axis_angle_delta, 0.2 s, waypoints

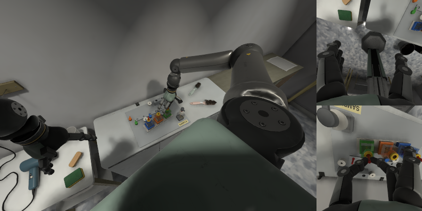R 443 -408 146, -1 11 -99, -12 99 12, 2, tips 0 -11 144, 23 86 142, 0 9 146, -23 79 145. L 391 124 381, 0 0 -100, 0 -100 0, 126, tips 0 76 145, 23 -74 147, 0 -74 147, -23 -74 147. Base. Head -39 53. Camera 112 -48 799, 46 -38 -80, -63 -78 0

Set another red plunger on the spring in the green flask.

right position: 0.0 -0.1 0.1; gripper: 0.3; thumb: 0.0 -0.1 0.0; index: 0.0 0.0 0.0; middle: 0.0 0.1 0.0; ring: 0.0 0.0 0.0
left position: 0.0 0.0 0.0; rotation: -0.89 0.45 0.09 0.1
base: 0.0 0.0 0.0
